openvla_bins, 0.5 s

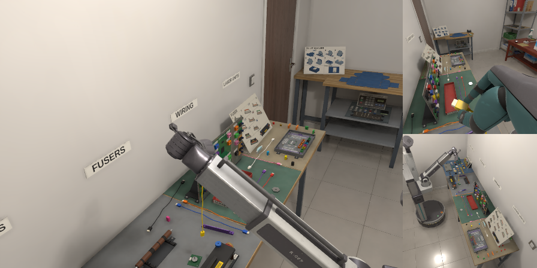R -12 75 1159, -21 41 89, 91 -25 33, 1, tips 16 28 122, 17 54 121, 7 33 73, -8 29 65, -17 31 58. Base. Camera 1964, -6 -88 -47

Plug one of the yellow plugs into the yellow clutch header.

129 128 129 128 128 128 0 129 129 128 128 129 128 128 128 128 128 128 128 128 128 128 95 72 128
